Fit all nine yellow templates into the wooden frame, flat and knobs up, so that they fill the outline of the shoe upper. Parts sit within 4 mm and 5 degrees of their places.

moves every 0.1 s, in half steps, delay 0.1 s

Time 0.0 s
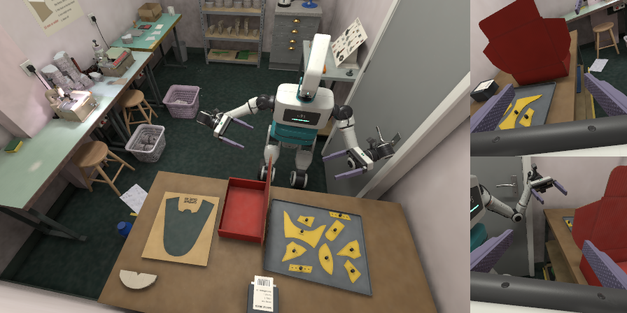C552 R516712447591523464462510408128e471748523 L612718401406528483491526596128e682766446

hold
B501500494
B505500481
B510500463
R497500501 L496502498 B513499449
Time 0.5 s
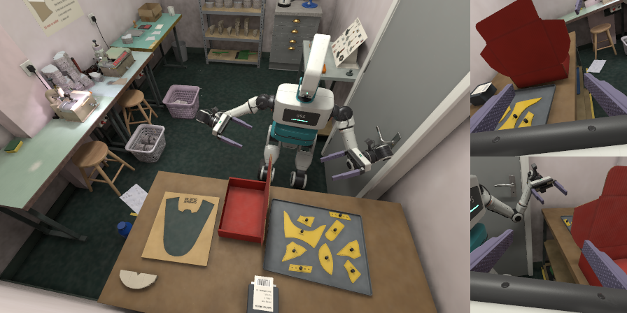C552 R512712449589523461458510410128e471748525 L607718399405528487494526596128e680766443

B515499441
B515499441
L500500500 B514500447
B510500460
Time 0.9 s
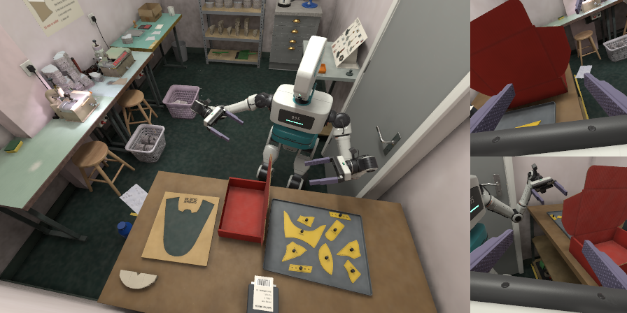C552 R498712460581523446443510419128e471748542 L582718394404528504512526596128e663766425

B506500477
R503500499
L504500500
R501500498
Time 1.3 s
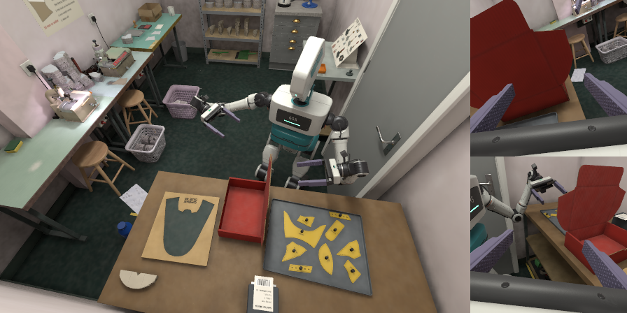C552 R493712464577523441438510422128e471748549 L574718394405528510517526595128e654766418

hold
hold
hold
L508508477501494494460
L515516451502486488460
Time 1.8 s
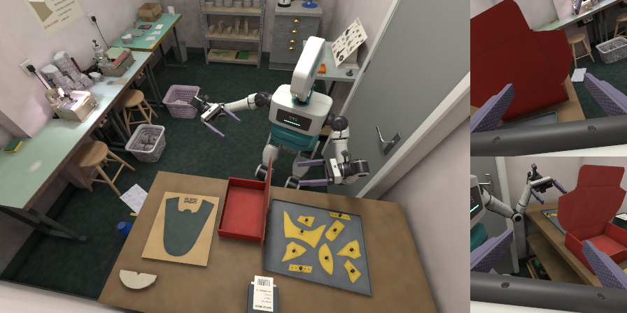C552 R493712464578523441438510422128e471748549 L574718393405529509517526595128e655765417

L519522431503484481460
L517526416506484476460
L514528410508484472460e519442465
L509528410509486471460e519434465
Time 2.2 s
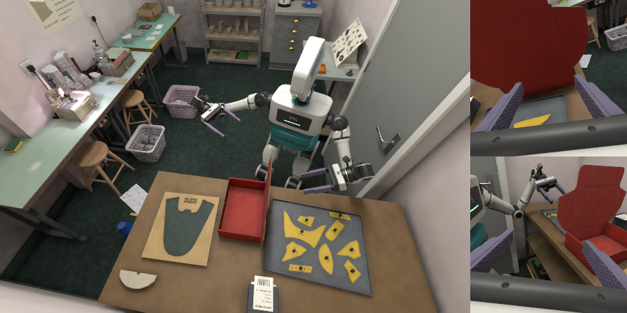C552 R493712464578523441438510422128e471748549 L578724377410544500509520598076e659756411

L509530407508484472462
L510532408507480474500
L513534412508476477500
L517534416509472480500
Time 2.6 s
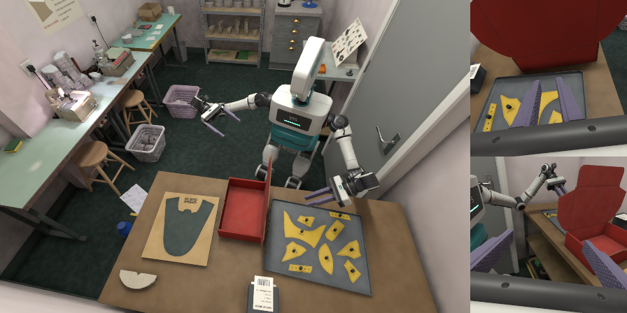C552 R493712464578523441438510422128e471748549 L580731357421561493500512599028e658743405

L523536419508470481500
L525538423507468483500
L528540426508468486500
L530542430508468486500
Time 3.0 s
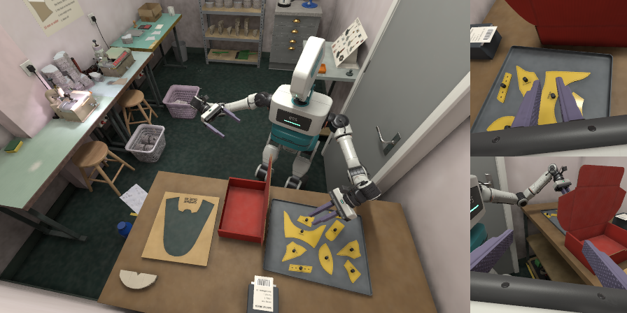C552 R493712464578523441438510422128e471748549 L585739339434572481480507598028e657737403

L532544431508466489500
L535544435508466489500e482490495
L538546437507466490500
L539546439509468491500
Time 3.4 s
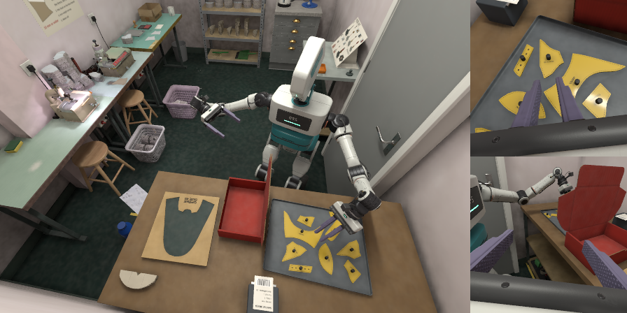C552 R493712464578523441438510422128e471748549 L592748324446580472457503590028e654734402

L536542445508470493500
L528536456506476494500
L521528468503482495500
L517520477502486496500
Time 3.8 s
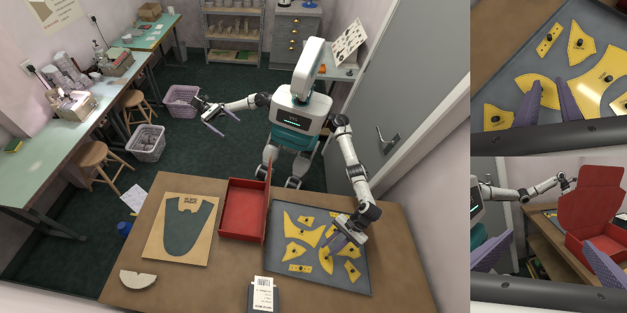C552 R493712464578523441438510422128e471748549 L600758313457584467440500580028e651730401

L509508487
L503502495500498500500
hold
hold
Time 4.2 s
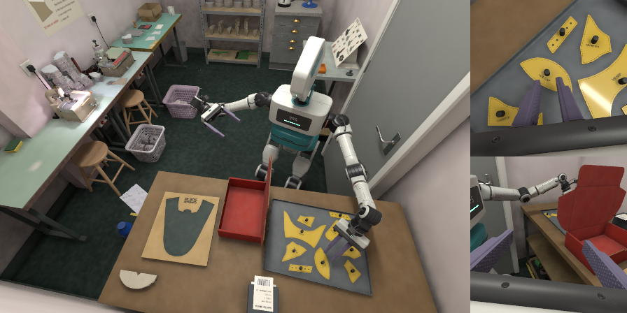C552 R493712464578523441438510422128e471748549 L602759311459585466436500577028e650730401

L475508480500488500500
L457516461500476500500
L466516470498482499500
L490516488
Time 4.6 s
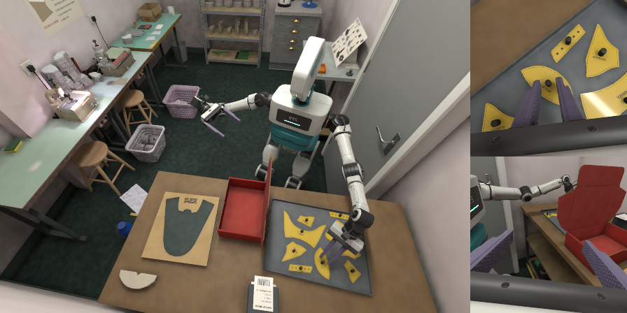C552 R493712464578523441438510422128e471748549 L595762306463585462428500569028e643726400

L498518495
L496518495
L495514497
L497512496
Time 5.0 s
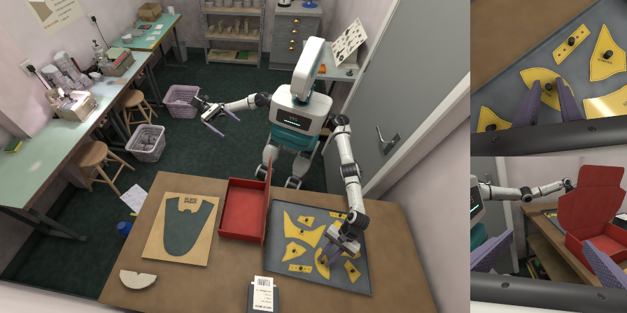C552 R493712464578523441438510422128e471748549 L595765305464585461428500569028e642727400

hold
hold
L500500500500500500472
L500500500
hold
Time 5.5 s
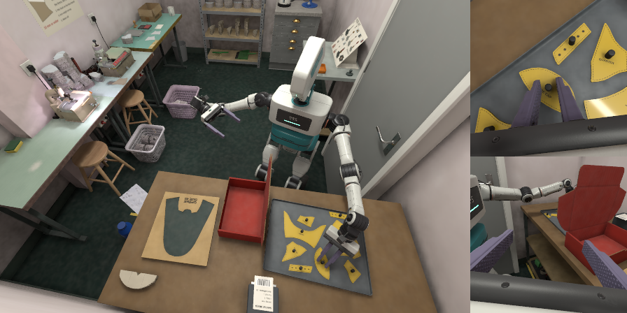C552 R493712464578523441438510422128e471748549 L595767304463585461428500569028e642727400

hold
hold
hold
L500498500
L500486500
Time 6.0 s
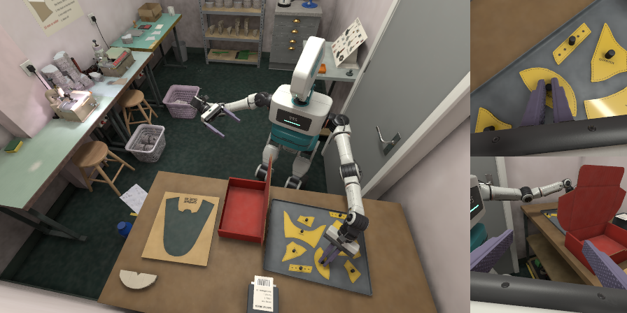C552 R493712464578523441438510422128e471748549 L595767304463585461428500569012e642727400

L500472500
L500464500
L502458501499498502500
L517438507499492502500
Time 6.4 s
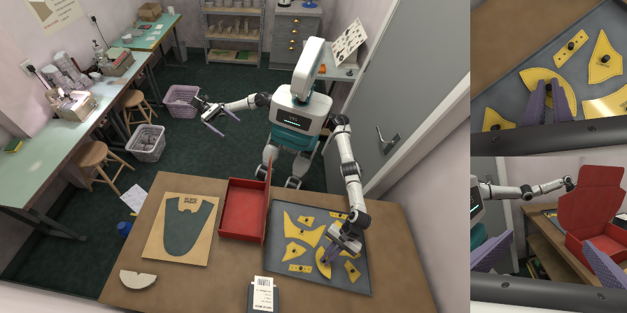C552 R493712464578523441438510422128e471748549 L595760304463584461427500569012e641724400

L534416513499486502500
L541406517498482504500e530492500
L541408517496480503500e525490500
L541410517496482503500e520478497
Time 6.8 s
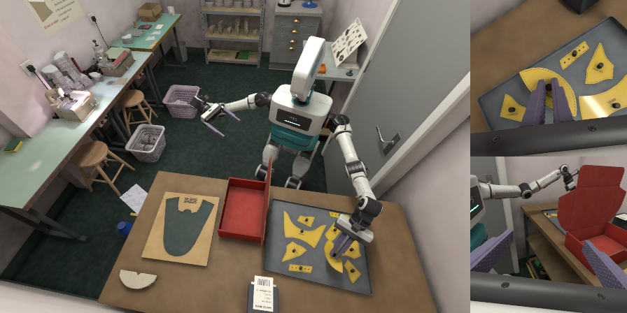C552 R493712464578523441438510422128e471748549 L603739308467583454419500558012e648722400

L541408517497482501500
L541408517497482501500
L541410517496480503500e519452499
L542408515496480503500e520448504
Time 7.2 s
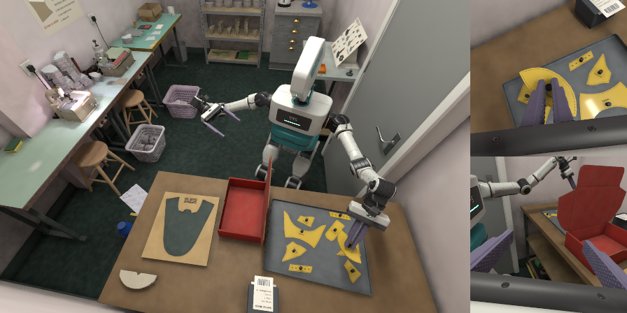C552 R493712464578523441438510422128e471748549 L611722311472581448412500548012e651716400

L539410516496482503500e518442505
L534420513497484501500e511446508
L528436511497488501500
L520450509497490501500
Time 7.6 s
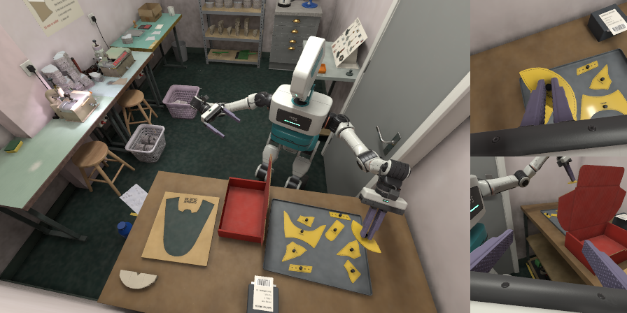C552 R493712464578523441438510422128e471748549 L619703314478579443407500536012e654704401

L515466506498492499500e505472507
L508482502e508480506
hold
L500500500
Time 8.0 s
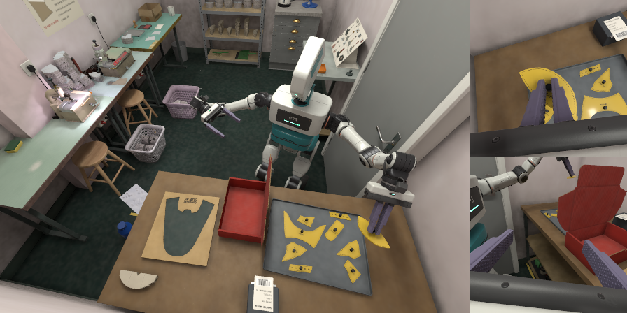C552 R493712464578523441438510422128e471748549 L622696315481579441405501531012e655698402

hold
hold
R500494500 L500494500
R500484500e500484500 L500484500e500484500
R500472500e502470501 L500472500e503472499
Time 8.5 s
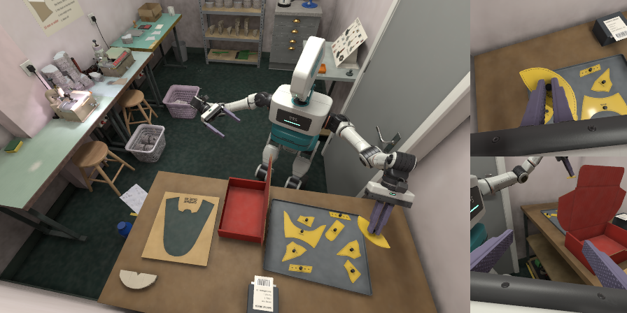C552 R493711464578523441438510422128e471747549 L622696315481579442405500532012e655697402

R500464500e502462501 L502462501e503462499
R500456500e498456499 L500454500e497456501
R500446500e496450498 L500446500e494446503
R500450500e496454498 L500450500e496450503
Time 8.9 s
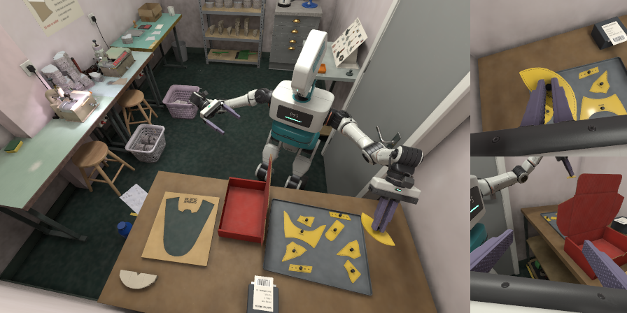C552 R493702464578523441438510422128e471736549 L622686315481579442405500532012e655686402

R500460500e500460500 L500458500e500460500
R500462500e502460501 L498462499e501462498
R500460500e502458501 L500460500e501460498
R500456500e500456500 L500454500e500456500
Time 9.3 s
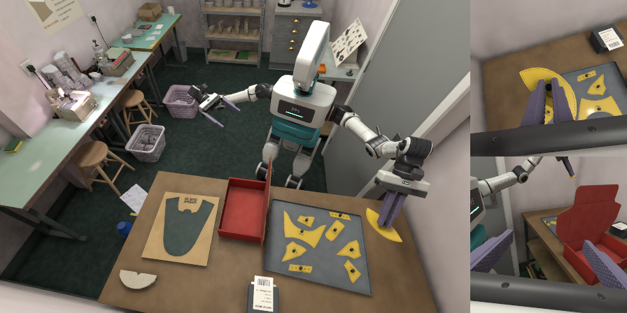C552 R493693464578523441438510422128e471729549 L622678315481579442405501532012e655679402

R500454500e500456500 L500454500e500454500
R500456500e500456500 L500456500e502458501
R500456500e500456500 L500458500e500458500
R500458500e500458500 L500458500e500458500
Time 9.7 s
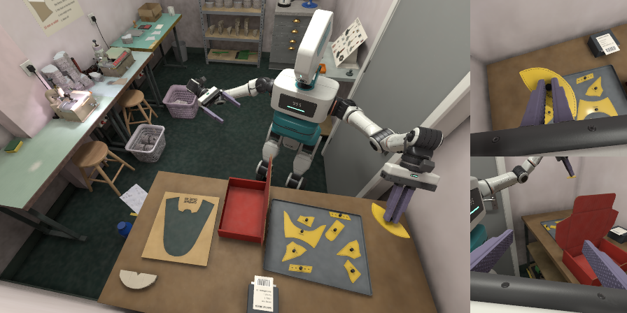C552 R493683464578523441438510422128e471719549 L622668315481579441405501532012e655669402

R500458500e500458500 L500458500e500458500
R500460500e500460500 L500458500e502458501
R500460500e500460500 L500458500e500460500
R500460500e500460500 L500460500e500460500
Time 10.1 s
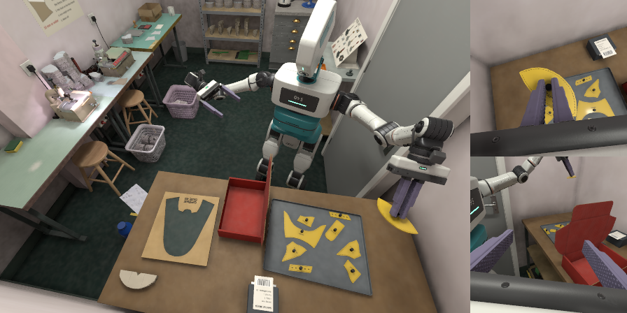C552 R493672464578523441438510422128e471708549 L622657315481579441405501532012e655657403

R500462500e500462500 L500462500e503462499
R500470500e504466502 L500470500e505470498
R500480500e504476502 L500480500e506482497
hold
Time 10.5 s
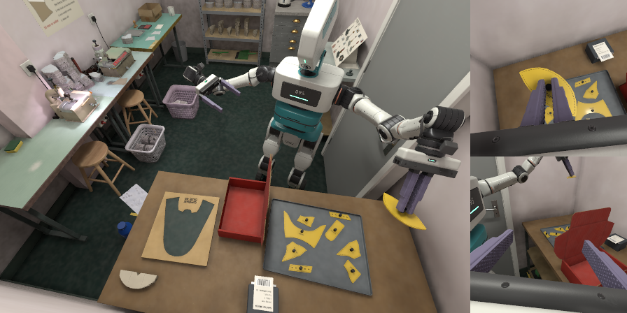C552 R493665464578523441438510422128e471702549 L622650315481579441405501532012e655652402

hold
R500498500
hold
hold
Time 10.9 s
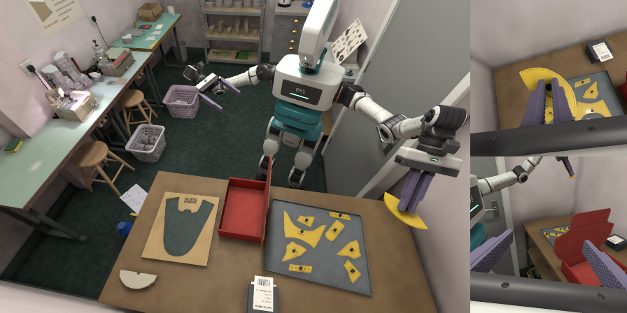C552 R493665464578523441438510422128e471700549 L622649315481579442405500532012e656651402

hold
B500500497
B500500490
B500500481
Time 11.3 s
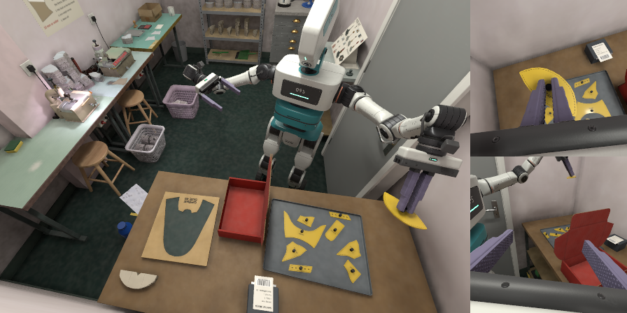C552 R493664464577523441438510423128e471700550 L621649315480579442405500532012e655651402

B500500472
R499500502 L497498501 B500500465
R499500502 L497498501 B500500458
R499500502 L497498501 B500500451
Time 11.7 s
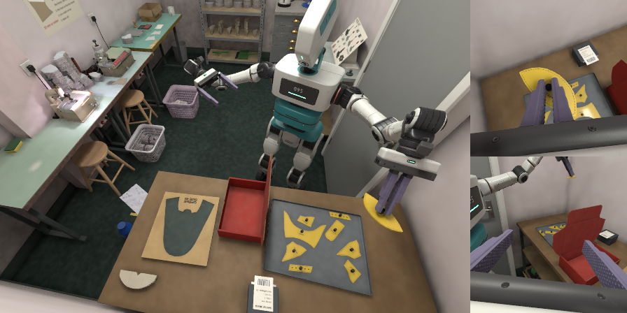C552 R489664475571523434431510429128e475700560 L602649314475579444409500541012e646650398

B500500445
R499500502 L497500501 B500500439
B500500434
B500500429
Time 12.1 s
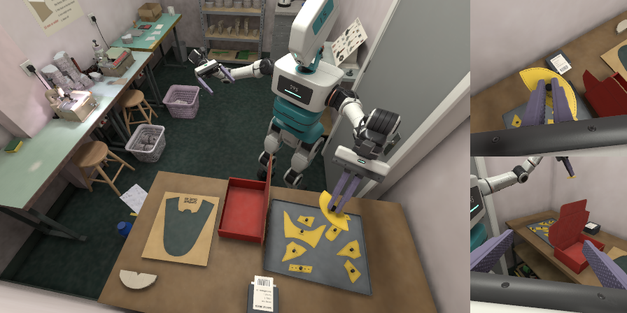C552 R482664499556523421417510444128e487700586 L560649318464579450419500559012e618650391

L500498500 B500500426
B500500423
B500500421
B500500419
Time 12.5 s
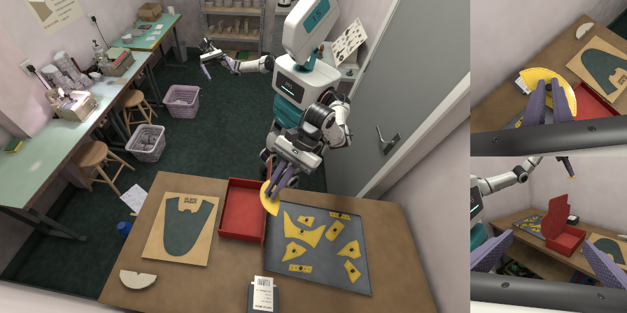C552 R481664527536523409407510465128e506700611 L514649333454579460435501576012e587650390

L499500502 B500500419
B500500420
L500498500 B500500421
B500500423
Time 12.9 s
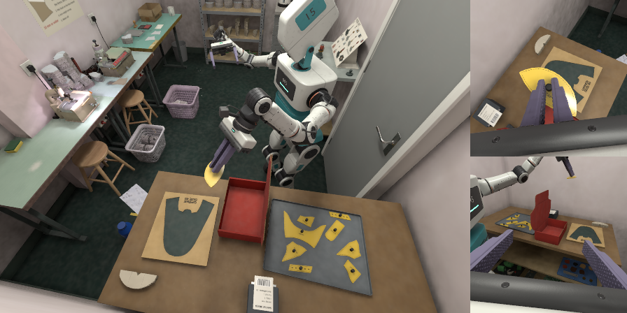C552 R486664552515523404401510487128e526700627 L476649356446579471453501588012e564650395

B500500426
B500500430
L501500498 B500500434
B500500439
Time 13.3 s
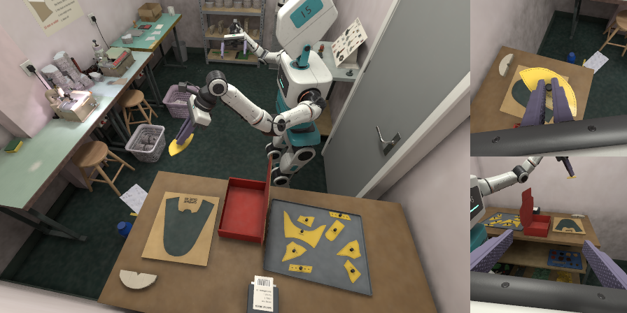C552 R497664577493523403401510509128e553700641 L443649388441579484474501597012e537650406

B500500445
B500500452
L501500498502500501500 B500500459
B500500466
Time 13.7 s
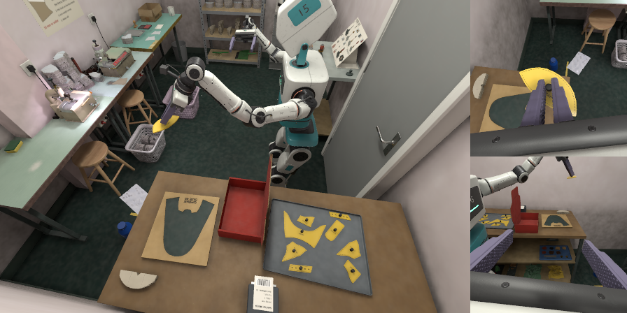C552 R508664593478523405404510525128e575700647 L424649416439579494490501600012e518650419

L502500496 B500500473
B500500481
R499500497 B500500489
L501500498 B501500498
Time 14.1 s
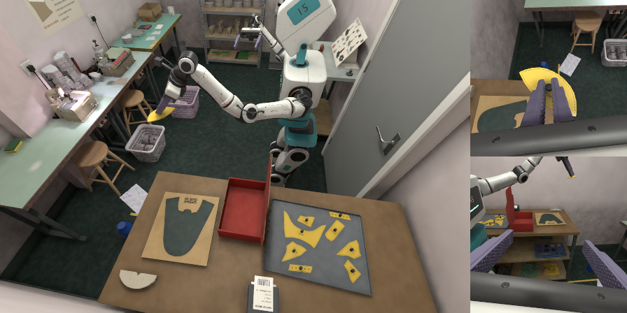C552 R514664600471523407406510532128e586700649 L417649429439579499498500600012e510650426

B507500506
R498500499 B515500514
B524500522
L496504498 B533501529
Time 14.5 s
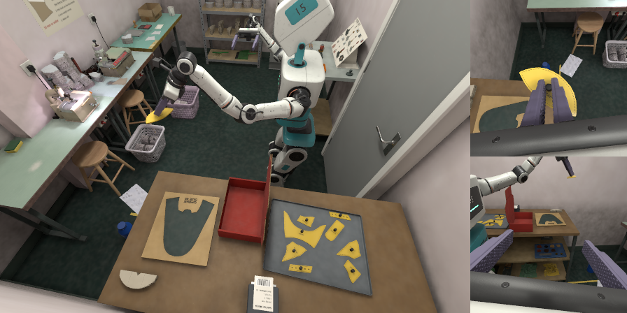C552 R505664597474523406405510529128e576700649 L415649423438579496494500600012e508651424

R496500498 B541501536
B548502543
L498502499 B553502548
B558503552
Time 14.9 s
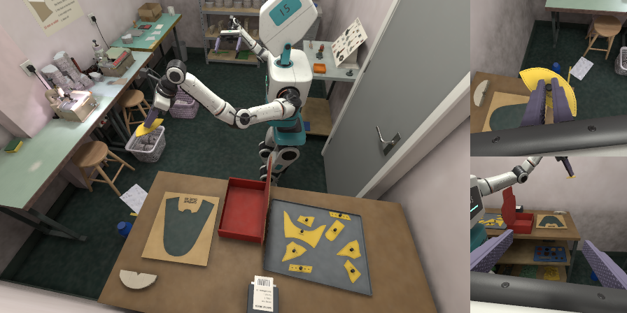C552 R475664586486523404402510516128e538700647 L408649402439579488481500598012e500651414

B563503556
L499500497 B566504560
B567504561
B568504562
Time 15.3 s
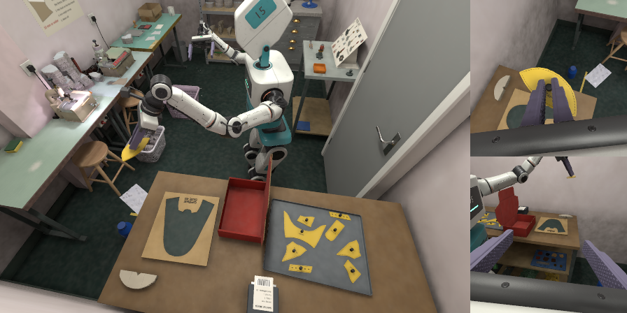C552 R435664565504523403401510498128e487700636 L403649371443579478464500593012e492651400

B568504561
B566504560
B563503557
B559503553
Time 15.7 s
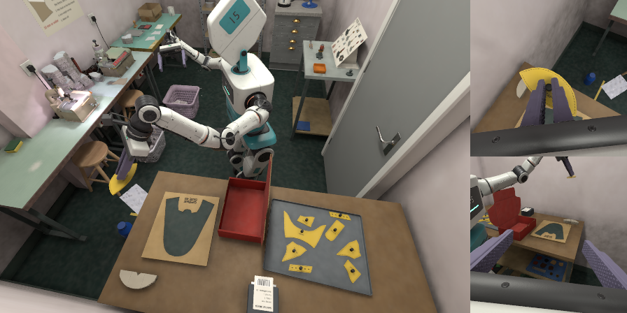C552 R403665539520523405402510481128e449700621 L404649343447579469449500586012e487651388

B553503549
B547502543
B541501537
L501498503 B534501530
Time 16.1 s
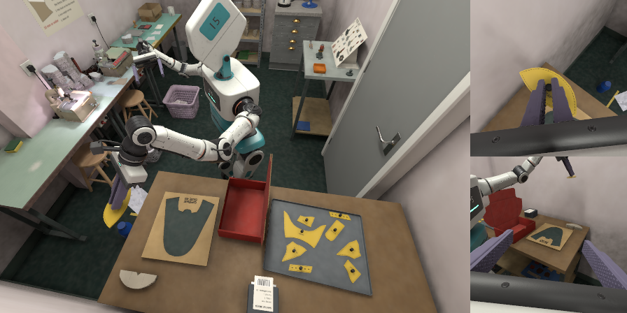C552 R380664513534523409406510468128e410700599 L408649318452579462437500578012e484651375

B525501523
L501498503 B517500515
R504498505 L500496504 B508500508
hold
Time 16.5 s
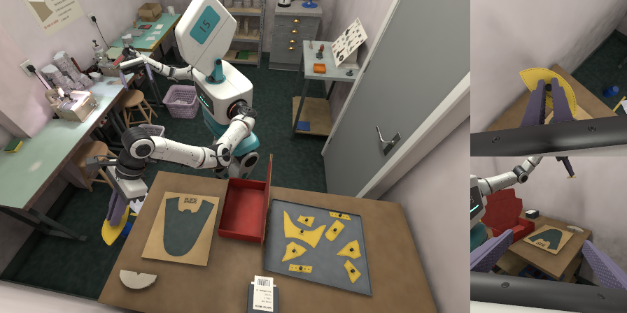C552 R370664500540523411408510462128e393700586 L411649308455579459432500574012e483651368

hold
hold
hold
hold
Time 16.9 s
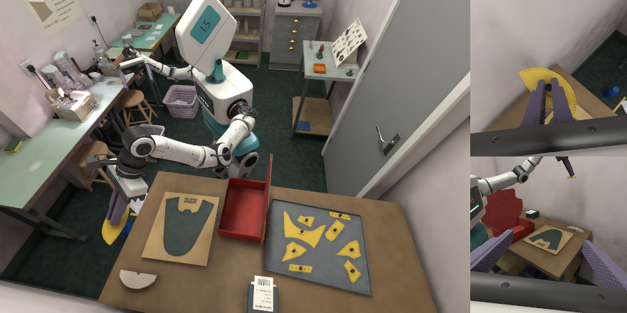C552 R371664500539523411408510462128e393700586 L411649308455579458432500574012e483650368

hold
L505526503500490500500
L508554502501478498500
L511578501501470498500e528556481
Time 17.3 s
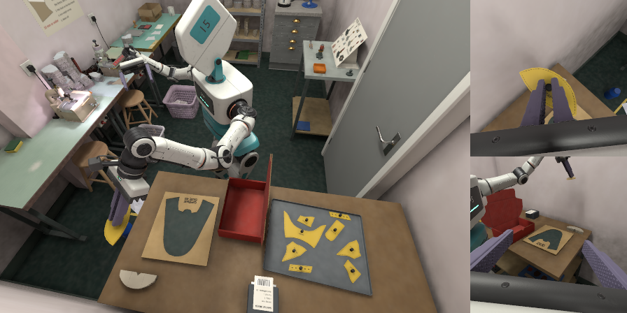C552 R371664500539523411408510462128e393700586 L412655308459579455426500568012e484656366

L515590506503466499500e534556482
L516596508503464499500
L516598508505462498500e520542492
L516598508505462498500e514536496
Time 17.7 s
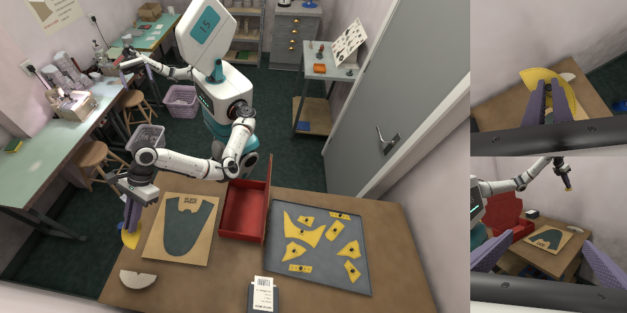C552 R371664500539523411408510462128e392700586 L415676310473580446411500545012e491668363

L516596508503462499500e511530497
L518596509503462499500e510528498
L518596509503462499500e504524500
L518598509504462500500e497518501
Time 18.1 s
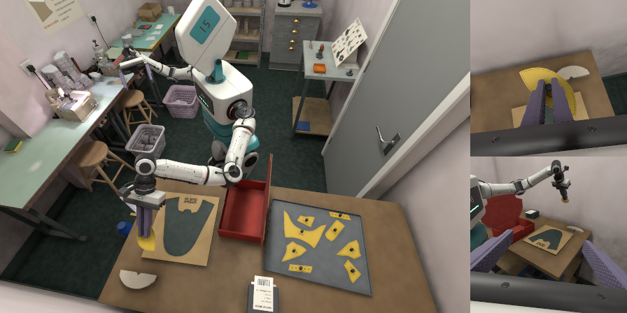C552 R371664500539523411408510462128e392700586 L419697312490581442401500517012e493674362

L515596510504462500500e491522504
L517596511504462500500e488520505
L516596513503462499500e485524508
L517596511503464499500
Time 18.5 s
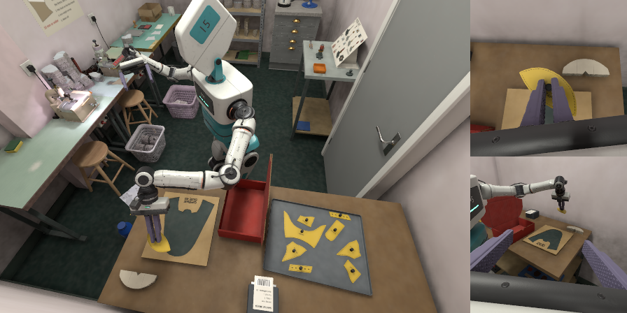C552 R371664500539523411408510462128e393700586 L423719314507582444401500487012e490679364

L517598511504464500500
L516596513504462502500e476524512
L516594513502462501500e472522514
L516594513502462501500e469530520
